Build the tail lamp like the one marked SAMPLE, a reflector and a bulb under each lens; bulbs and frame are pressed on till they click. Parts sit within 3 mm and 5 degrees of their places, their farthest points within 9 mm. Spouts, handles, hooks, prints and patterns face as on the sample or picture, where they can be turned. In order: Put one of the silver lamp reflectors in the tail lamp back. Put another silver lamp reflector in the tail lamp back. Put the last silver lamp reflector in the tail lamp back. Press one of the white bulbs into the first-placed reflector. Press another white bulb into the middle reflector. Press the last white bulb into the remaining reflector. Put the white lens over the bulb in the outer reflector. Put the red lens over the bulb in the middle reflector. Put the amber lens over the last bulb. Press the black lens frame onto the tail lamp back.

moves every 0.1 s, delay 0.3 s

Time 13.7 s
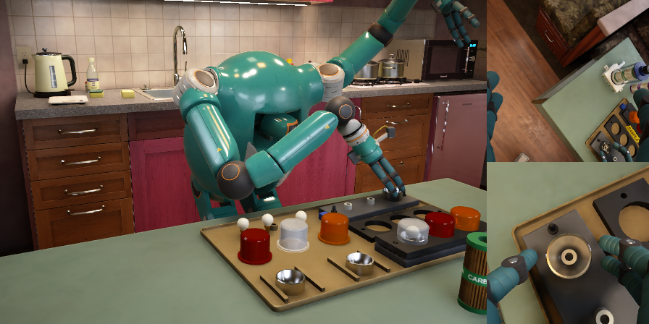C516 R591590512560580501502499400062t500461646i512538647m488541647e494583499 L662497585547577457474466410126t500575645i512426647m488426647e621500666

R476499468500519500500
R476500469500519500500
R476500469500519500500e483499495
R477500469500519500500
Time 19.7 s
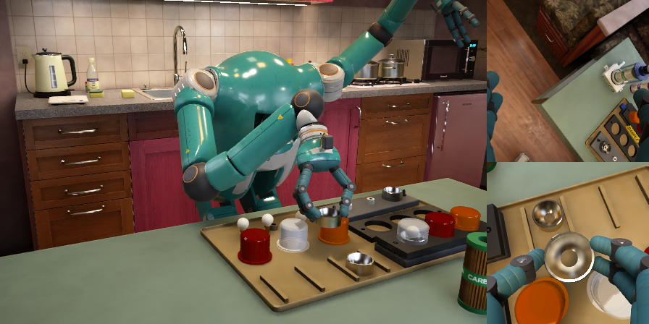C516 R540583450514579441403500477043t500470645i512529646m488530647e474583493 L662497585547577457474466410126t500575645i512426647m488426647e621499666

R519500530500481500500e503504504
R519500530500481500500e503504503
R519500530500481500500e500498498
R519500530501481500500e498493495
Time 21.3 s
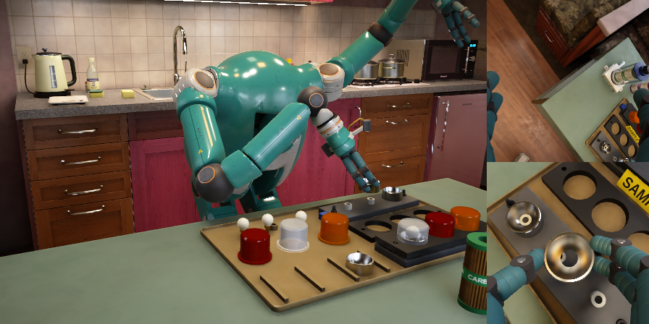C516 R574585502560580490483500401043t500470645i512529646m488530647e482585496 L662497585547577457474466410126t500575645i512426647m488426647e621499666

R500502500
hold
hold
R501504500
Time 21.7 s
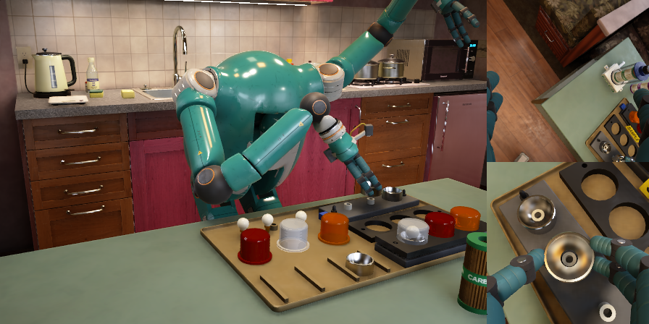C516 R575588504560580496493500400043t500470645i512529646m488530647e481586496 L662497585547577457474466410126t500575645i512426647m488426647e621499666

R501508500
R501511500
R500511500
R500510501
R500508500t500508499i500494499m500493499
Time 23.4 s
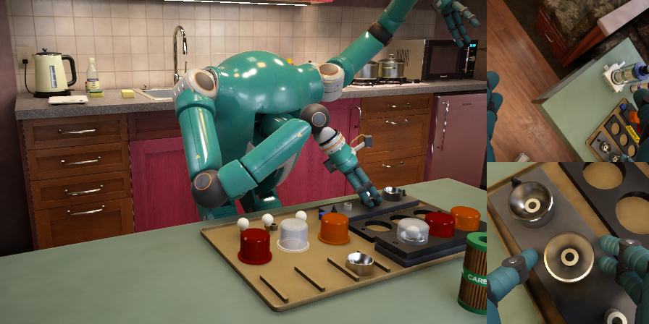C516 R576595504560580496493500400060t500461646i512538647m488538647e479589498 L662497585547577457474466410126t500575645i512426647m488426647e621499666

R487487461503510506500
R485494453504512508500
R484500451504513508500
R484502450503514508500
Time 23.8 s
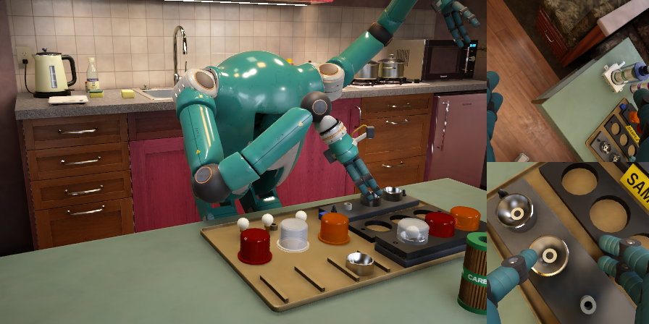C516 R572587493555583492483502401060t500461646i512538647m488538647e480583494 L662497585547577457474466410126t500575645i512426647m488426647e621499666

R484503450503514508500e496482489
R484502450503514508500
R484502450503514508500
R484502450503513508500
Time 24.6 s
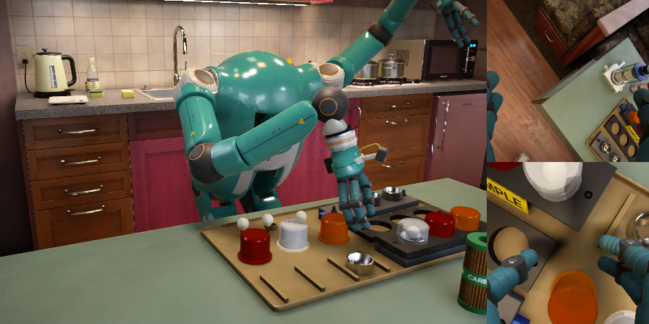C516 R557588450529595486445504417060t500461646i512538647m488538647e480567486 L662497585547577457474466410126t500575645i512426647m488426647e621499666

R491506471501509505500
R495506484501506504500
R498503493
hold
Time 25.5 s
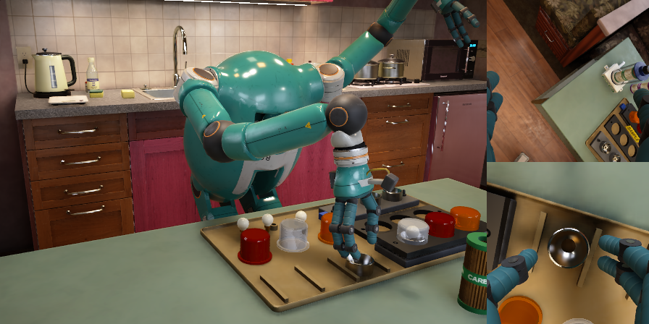C516 R551591431514598486430500429060t500461646i512538647m488538647e488557484 L662497585547577457474466410126t500575645i512426647m488426647e621499666

R501513501i500497500m500497500
R500509500t500505500i500495500m500495500
R500504500t500505500i500495500m500495500
R500501500t500505500i500495500m500495500
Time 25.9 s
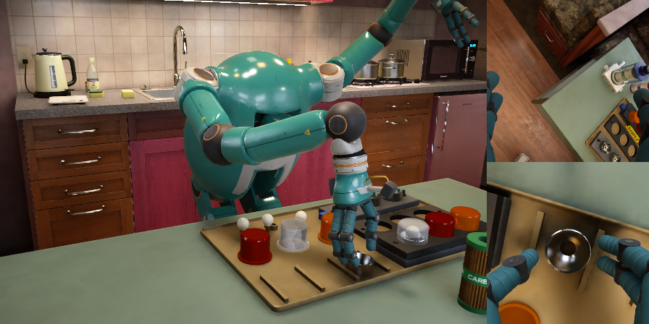C516 R551595431514598486430500429056t500463646i512536647m488536647e487559485 L662497585547577457474466410126t500575645i512426647m488426647e621499666

Rt500506500i500495500m500499500
Rt500506500i500495500
Rt500503499i500498499m500497499
R500500500t500505498i500495499m500494499
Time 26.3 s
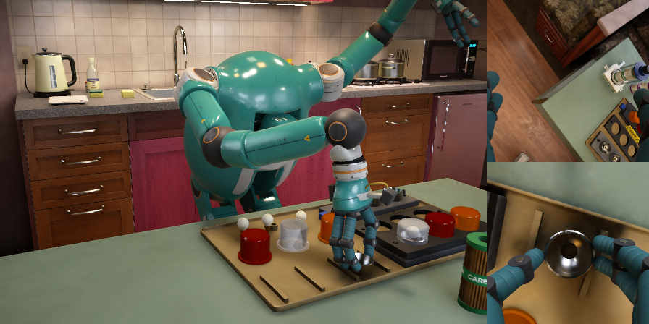C516 R551598431514598486430500429047t500469646i512531647m488533647e487560485 L662497585547577457474466410126t500575645i512426647m488426647e621499666

R500494500t500506498i500493499m500493499
R501486501t500508498i500491499m500492499
R501475506500498500500t500509498i500491498
R501470514500494500500t500510498i500491498m500493499
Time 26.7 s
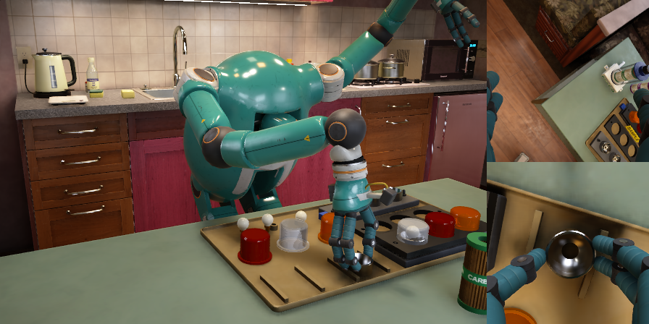C516 R551597431514598486430500429044t500471645i512531647m488531647e487560485 L662497585547577457474466410126t500575645i512426647m488426647e621499666

R503472525500489500500t500511498i500490498e492496497
R505480535500485500500t500512497m500492499e490501498
R505489540500483500500e486500497
R506495542500482500500e483495495
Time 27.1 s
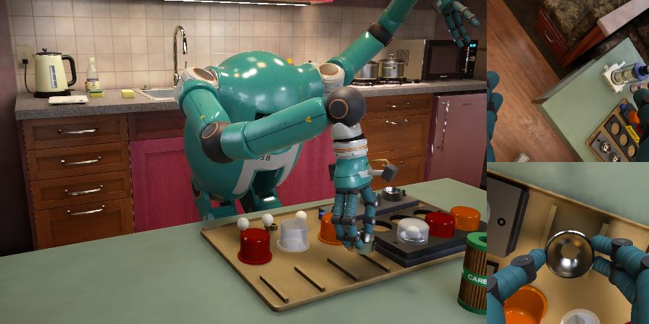C516 R551587435515598487434500424043t500471645i512530647m488531647e487557484 L662497585547577457474466410126t500575645i512426647m488426647e621499666

R505500543501482500500e482489493
R505501543501482500500e485488494
R506500542501482500500e491492497
R506500543501482500500e495492498
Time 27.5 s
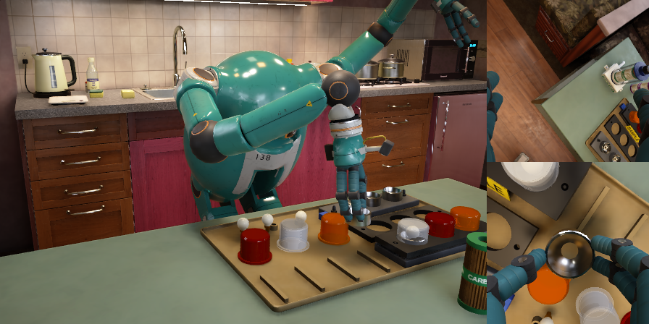C516 R554582453518598490456499410043t500471645i512530647m488530647e481556482 L662497585547577457474466410126t500575645i512426647m488426647e621499666

R506500542501482500500e499495499
R506500542501482500500e503500500
R506502542501482500500
R505502538501482500500e506500501
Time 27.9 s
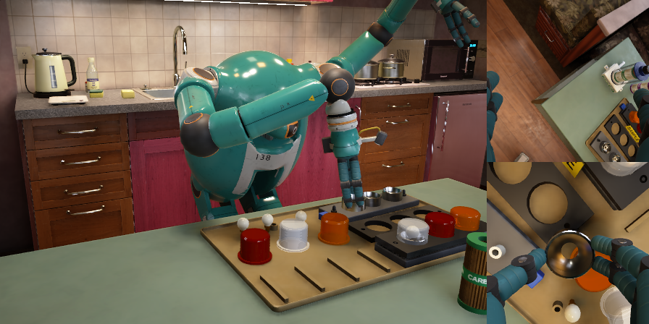C516 R556582471520598496482499402043t500471645i512530647m488530647e476552481 L662497585547577457474466410126t500575645i512426647m488426647e621499666

R504505533501483500500e504495500
R504508527500485500500e504497500
R502510516500489500500
R501509507501493500500
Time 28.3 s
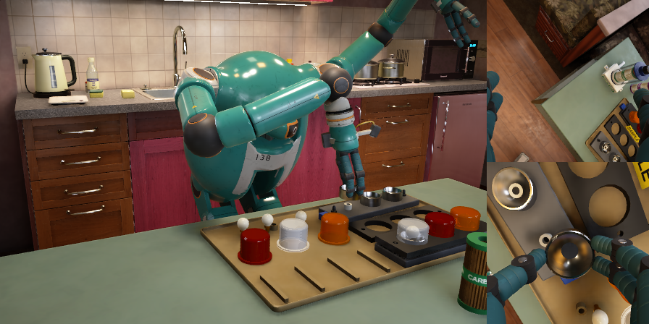C516 R559583489520598502509500400043t500471645i512530647m488530647e478553481 L662497585547577457474466410126t500575645i512426647m488426647e621499666

R501506502501496500500
hold
hold
hold
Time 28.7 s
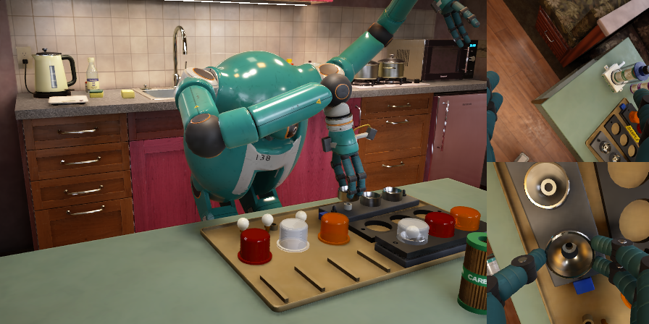C516 R560587495520598505524500403043t500471645i512530647m488530647e478553481 L662497585547577457474466410126t500575645i512426647m488426647e621499666

R500504500
R500508500499500501500
R500510500
R500511500
R500510500
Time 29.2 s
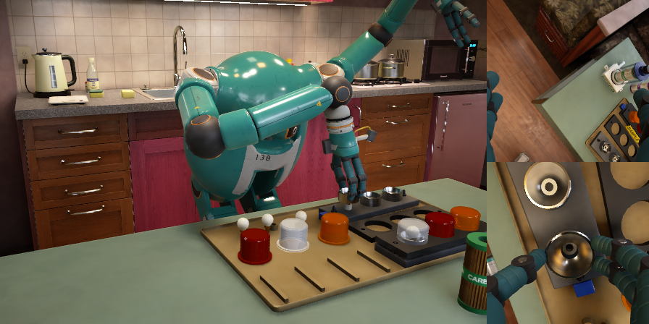C516 R560589495519598505524500403043t500471645i512530647m488531647e479554481 L662497585547577457474466410126t500575645i512426647m488426647e621499666

R500508500t500508498i500492499m500494499
R500505500t500503500i500497500m500498500
Rt500499500i500501500m500501500
Rt500498500i500502500m500502500
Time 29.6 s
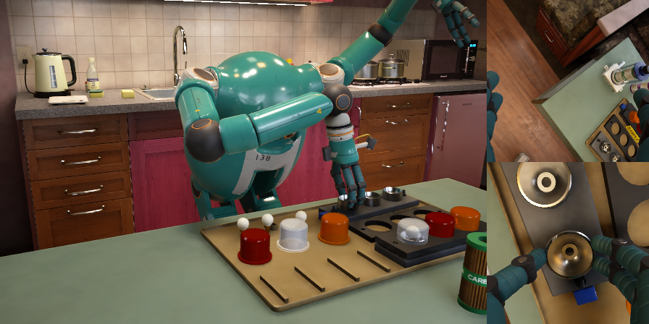C516 R560593495519598505524500403043t500471645i512530647m488531647e478556482 L662497585547577457474466410126t500575645i512426647m488426647e621499666

R500501500t500497500i500503500m500504500
Rt500496500i500504500m500505500
Rt500492500i500507500m500506500
Ri500505500m500504500
R500499500t500496500
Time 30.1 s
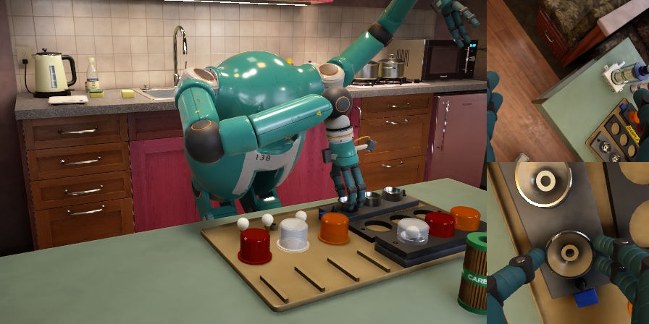C516 R560594495519598505524500403047t500468646i512532647m488533647e478556482 L662497585547577457474466410126t500575645i512426647m488426647e621499666

R499495499
R496490497500502500500
R488486492500505502500
R478486486500508504500t500504500i500495500m500496500
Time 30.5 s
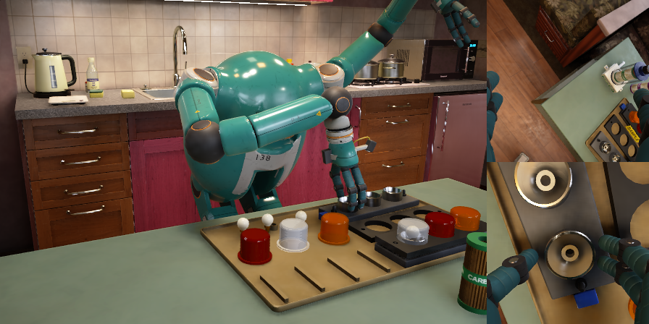C516 R560594495519598505524500403059t500461646i512538647m488538647e478556482 L662497585547577457474466410126t500575645i512426647m488426647e621499666

R470489479500512506500t500512500i500488500m500488500
R464494475500514507500t500512500i500488500m500488500e473483495
R462497474500515507500t500503499i500498499m500498499e470478496
R463498475500515507500t500507498i500494498m500495498e472483498
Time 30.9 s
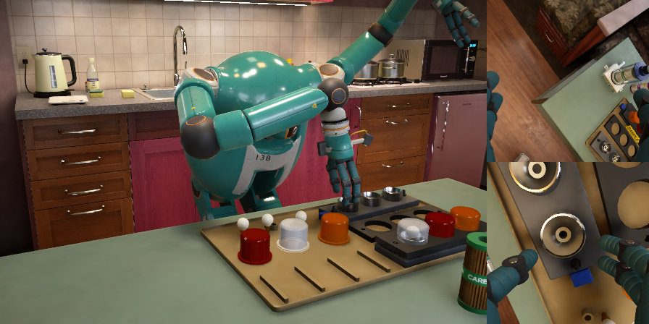C516 R555588492516599503517500402059t500462646i512538647m488537647e475553481 L662497585547577457474466410126t500575645i512426647m488426647e621499666

R467500478500513507500t500503499i500498499m500498499
R473503481500511506500t500507499i500494499m500494499
R483503487500508504500t500508498i500493499m500493499
R491504494500505503500t500509498i500492499m500492499
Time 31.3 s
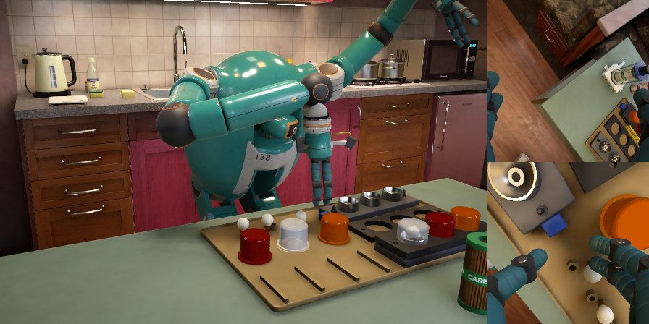C516 R539586481507600501495501400041t500471645i512529646m488529646e462546479 L662497585547577457474466410126t500575645i512426647m488426647e621499666

R496503498t500499501i500501501m500501501
Rt500494502
hold
hold
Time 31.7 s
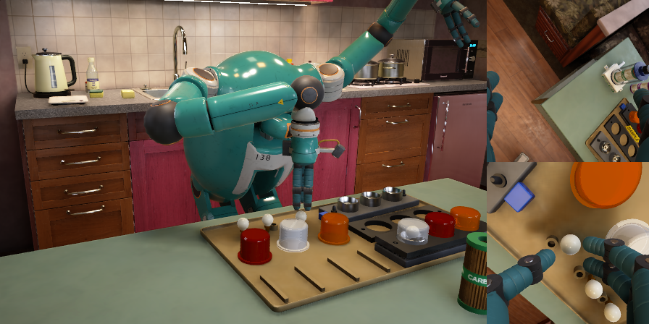C516 R530588475500600500483501402024t500480643i512521645m488521645e457545479 L662497585547577457474466410126t500575645i512426647m488426647e621499666

R501505500
R502511500t500502500i500497500m500497500
R501513500t500503500i500498500m500498500
R500513500i500497500m500497500
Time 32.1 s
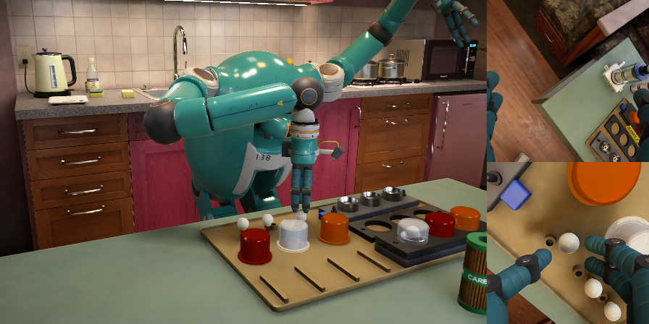C516 R530588475500600500482500402032t500475645i512524646m488524646e457545479 L662497585547577457474466410126t500575645i512426647m488426647e621499666

R500509500t500504500i500495500m500496500
R500504500t500504500m500496500
R500501500t500504500i500495500m500496500
Rt500504500i500495500m500496500
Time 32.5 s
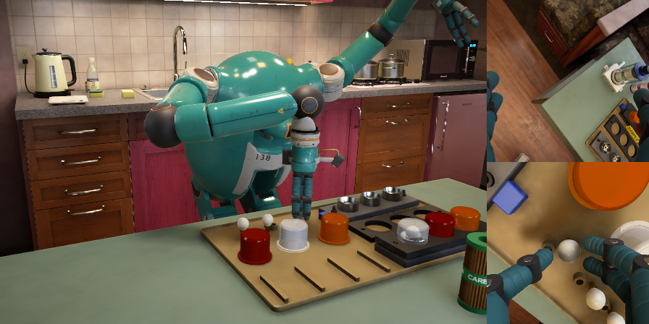C516 R530593475500600500482500402028t500477645i512522646m488522646e457548480 L662497585547577457474466410126t500575645i512426647m488426647e621499666

Rt500504500i500495500m500496500
Rt500504500i500495500m500496500
Rt500502500i500499500m500499500
Rt500506497i500496498m500496498
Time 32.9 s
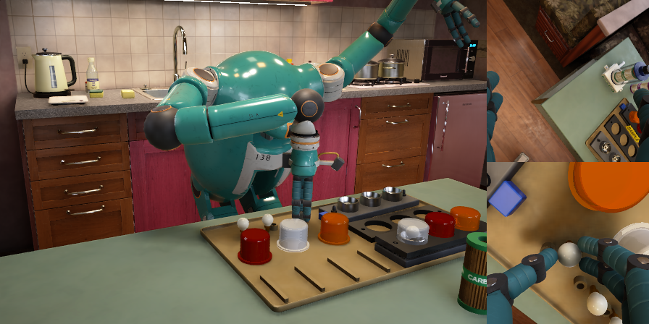C516 R530594475500600500482500402018t500482645i512516647m488518646e457548480 L662497585547577457474466410126t500575645i512426647m488426647e621499666

R500499500t500511495i500492496m500492497
R500494500t500512495i500491496m500491497
R502487501i500491497m500490497
R508479505t500511496e509487498
R517474511500499500500e517478497
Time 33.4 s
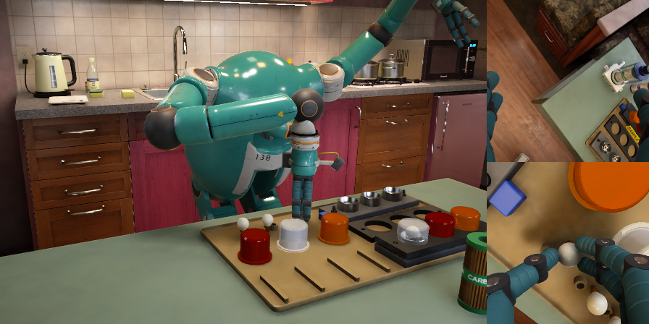C516 R530594475500600500482500402015t500484645i512515646m488516646e457548480 L662497585547577457474466410126t500575645i512426647m488426647e621499666

R528478518500497500500i500491497e528479497
R538486523500496500500t500512496e537481499
R543493526500495500500e543487502
R544496527500495500500
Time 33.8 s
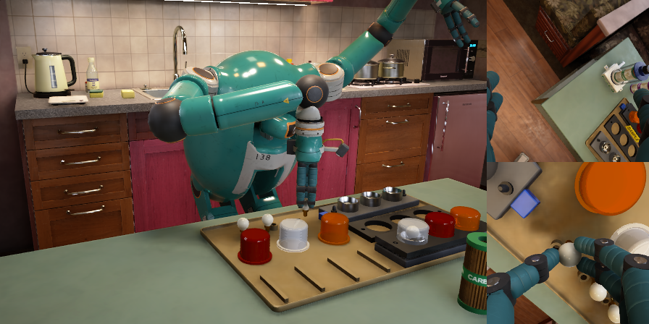C516 R534586477500600500483500401014t500484645i512514646m488516646e461542479 L662497585547577457474466410126t500575645i512426647m488426647e621499666

R543500527500496500500
R544500527500496500500
R545500528500495499500
R544500528500495499500
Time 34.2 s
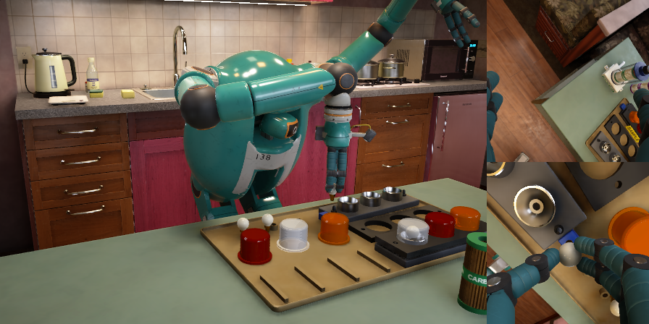C516 R554581489499600500490500400013t500485645i512514646m488516646e484537481 L662497585547577457474466410126t500575645i512426647m488426647e621499666

R544499527500496499500
R544500527500496500500e542493523
R541501526499496500500
R537502523499496499500
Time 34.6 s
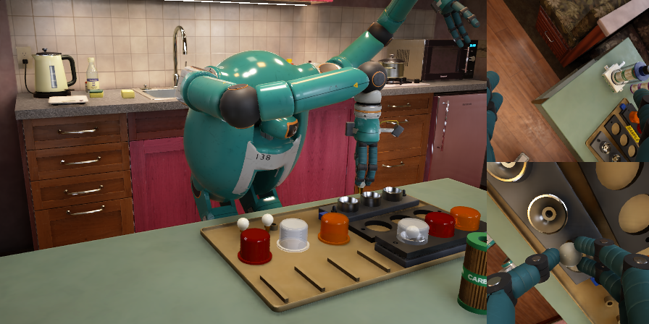C516 R571581500500600500497500400013t500485645i512514646m488516646e499537486 L662497585547577457474466410126t500575645i512426647m488426647e621499666

R526503516500497499500
R514505508500498499500
R506504503
hold
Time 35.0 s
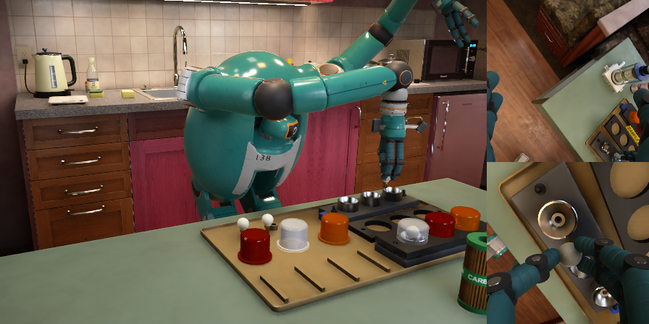C516 R589582511499600500503500400013t500485645i512514646m488516646e517535497 L662497585547577457474466410126t500575645i512426647m488426647e621500666

hold
hold
R499506500t500518491i500486494m500485494
R499511501t500524487i500480491m500480491
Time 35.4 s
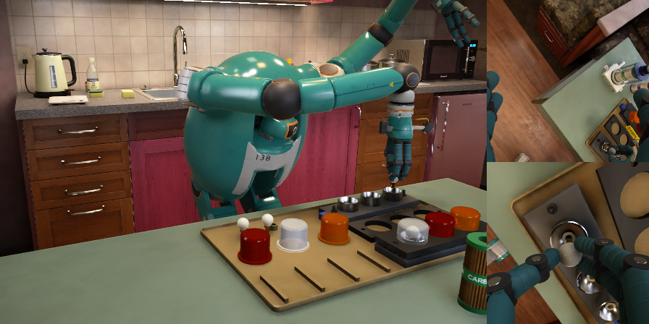C516 R593583514500600500504500400013t500485645i512514646m488516646e520535500 L662497585547577457474466410126t500575645i512426647m488426647e621500666

R500513501t500525487m500479491
R501512500i500480491m500479490
R500513500
R500513500
R500512500m500479491
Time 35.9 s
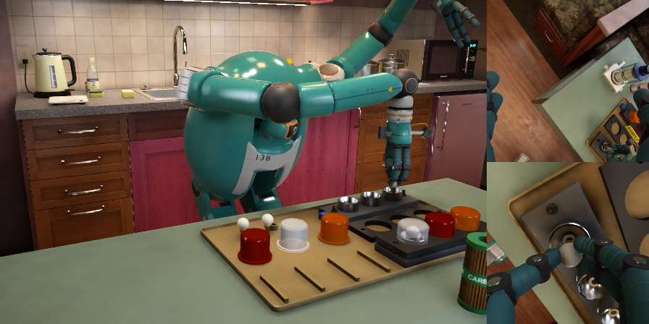C516 R593587514500600500504500400012t500486644i512513646m488515646e520538499 L662497585547577457474466410126t500575645i512426647m488426647e621500666

R499515500500500501500
R499515500
hold
hold
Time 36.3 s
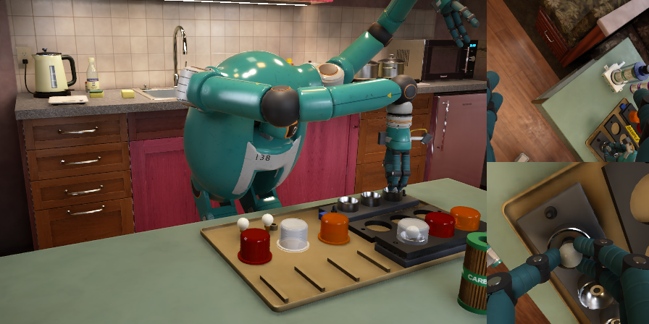C516 R593590514501600499504499400011t500486644i512513646m488515646e520540500 L662497585547577457474466410126t500575645i512426647m488426647e621499666

R499507500t500513494i500490496m500489496
R499500500t500499500i500499500m500499500
R499499500t500498500i500501500m500501500
Rt500498500i500502500m500503500
Rt500497500i500504500m500504500
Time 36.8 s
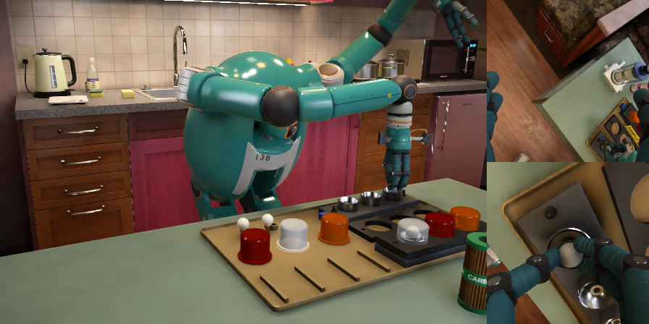C516 R593590514500600499504499400012t500486644i512514646m488516646e520540500 L662497585547577457474466410126t500575645i512426647m488426647e621500666

Rt500493500i500509500m500507500
Rt500492500i500510500m500508500
Rt500494501i500510501
R499496499i500504501m500502501
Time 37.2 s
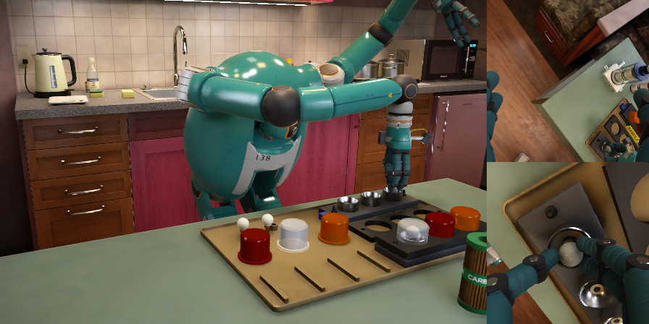C516 R593590514500600500504500400019t500482645i512516646m488519646e520540500 L662497585547577457474466410126t500575645i512426647m488426647e621500666

R497490498i500500501
R486486492500502500500t500499500i500499500e487491489
R473487485500504500500m500499500e475493480
R462492479500506500500e464499474
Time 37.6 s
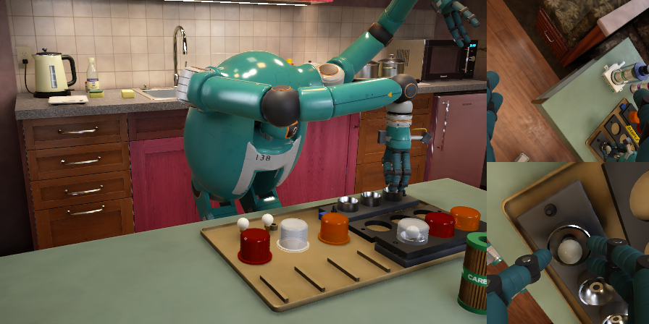C516 R592589514500600500504500400034t500475645i512526647m488525646e520539499 L662497585547577457474466410126t500575645i512426647m488426647e621500666

R456498477501507500500e458503473
R453500475501507501500
R453500475500506501500
R453501475500506500500
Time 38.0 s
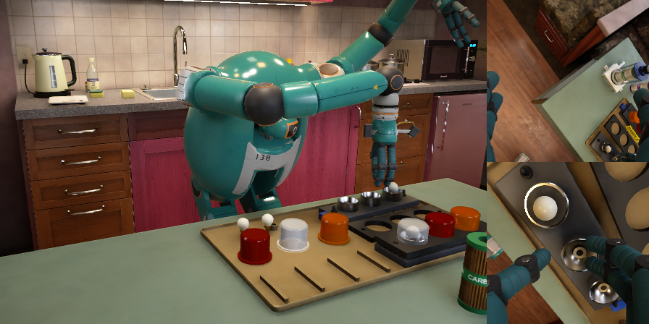C516 R577584505500600500496500400033t500474645i512525647m488525647e505538489 L662497585547577457474466410126t500575645i512426647m488426647e621500666

R453502475500507500500
R453502475500507501500
R454502475501507501500
R454501475501506501500e451496496
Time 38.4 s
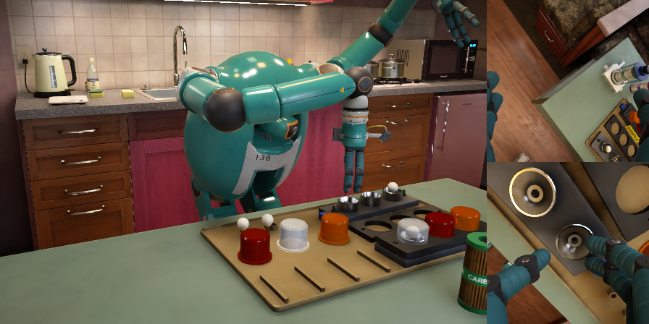C516 R559584496501600500488500401033t500474645i512525647m488525647e489539482 L662497585547577457474465410126t500575645i512426647m488426647e621500666

R454501475500506501500
R454501475500507500500
R454502476500507500500
R455502476500506500500
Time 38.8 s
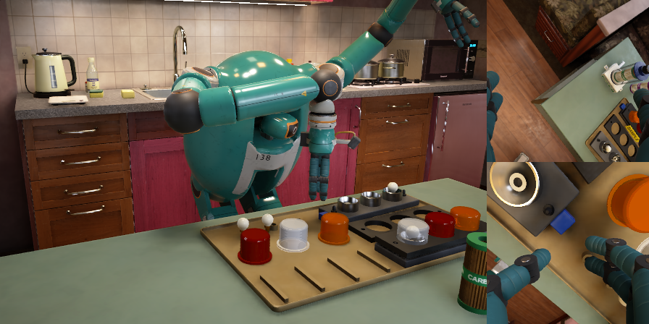C516 R538585485500600500478500402033t500474645i512525647m488525647e468539478 L662497585547577457474465410126t500575645i512426647m488426647e621499666

R459503478500506501500
R470505484500505501500
R482506490500503500500
R491505495500502500500
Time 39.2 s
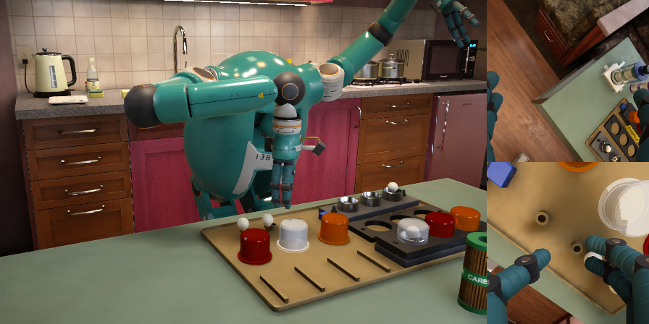C516 R518586474500600500468500405033t500474645i512525647m488525647e447537481 L662497585547577457474466410126t500575645i512426647m488426647e621499666

hold
hold
R501505500
R500511500t500503500i500497500m500497500
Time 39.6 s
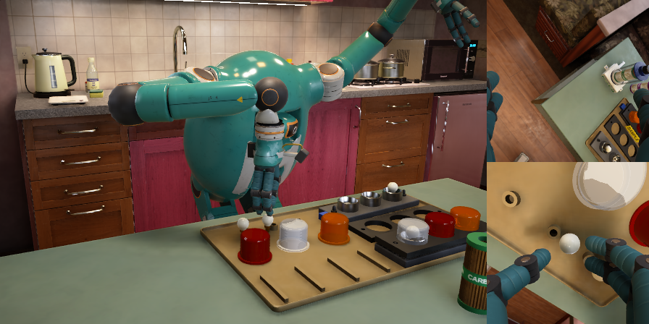C516 R511588470500600500464500407033t500474645i512525647m488525647e438536483 L662497585547577457474466410126t500575645i512426647m488426647e621499666

R500514500i500497499m500497499
R500512500i500496500m500497500
R500508500t500504500i500495500m500495500
R500504500t500504500
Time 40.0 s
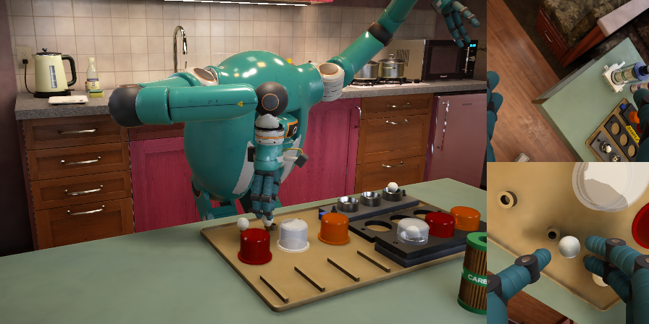C516 R511591470500600500464500407031t500475645i512524647m488523647e438537483 L662497585547577457474466410126t500575645i512426647m488426647e621499666

Rt500504500i500495500m500495500
Rt500504500i500495500m500495500
Rt500504500i500495500m500495500
Rt500504500i500495500m500495500
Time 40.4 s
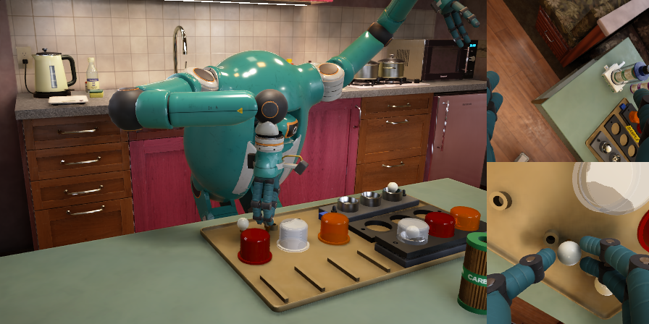C516 R511594470500600500464500407022t500480645i512519647m488519647e438539483 L662497585547577457474466410126t500575645i512426647m488426647e621499666

Rt500502499i500498499m500498499
Rt500507498i500495498m500495498
R500500500t500511495i500492496m500492496
R501494500t500513494i500490496m500491496
R502487501t500513495m500490497e502491499
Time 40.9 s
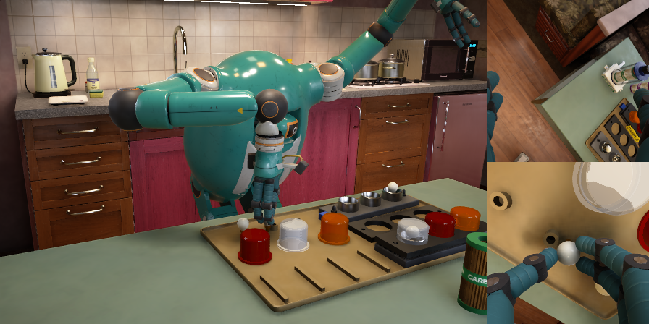C516 R511594470500600500464500407016t500482646i512515647m488515647e438539483 L662497585547577457474466410126t500575645i512426647m488426647e621499666

R509479504500499500500i500490497
R517474509500497500500
R529478515500496500500
R539486520500495500500i500490496
